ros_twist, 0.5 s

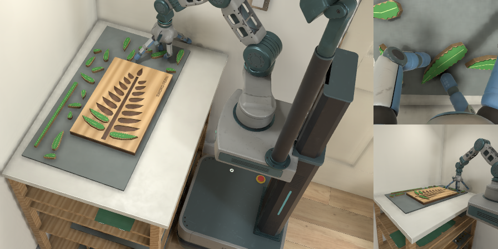R 504 -272 29, 0 0 -100, 70 -71 0, 30, tips 0 -24 158, 124 0 138, 0 25 157, -124 0 138. Base. Camera 91 1109 1491, 11 -58 -81, -95 -29 8

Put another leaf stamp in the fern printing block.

twist: {linear: {x: 0.000, y: 0.000, z: 0.000}, angular: {x: 0.00, y: 0.00, z: 0.00}}
gripper: {position: 0.017}
thumb: {thumb_x: 0.000, thumb_y: 0.015, thumb_z: 0.000}
index: {index_x: 0.000, index_y: 0.000, index_z: 0.000}
middle: {middle_x: 0.000, middle_y: -0.014, middle_z: 0.000}
ring: {ring_x: 0.000, ring_y: 0.000, ring_z: 0.000}
cmd_vel: {linear: {x: 0.000, y: 0.000}, angular: {z: 0.000}}
